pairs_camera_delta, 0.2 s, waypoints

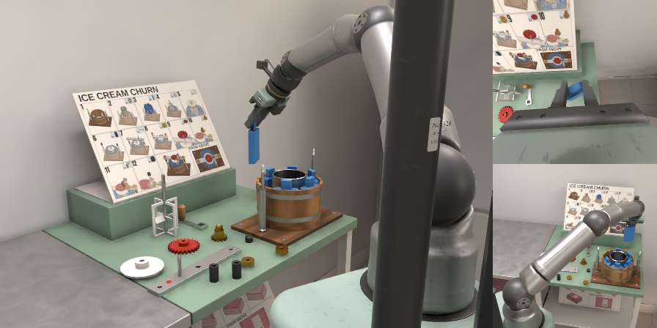R 19 -120 1396, -49 63 60, 64 -22 74, 28. Base. Camera 512, -1 -96 -27

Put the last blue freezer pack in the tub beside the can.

position x=+15 y=-2 z=-97 rotation rx=-0.3 ry=-21.8 rz=-5.8 grip=-14 | base forward=+0 left=+0 turn_left=+0.0
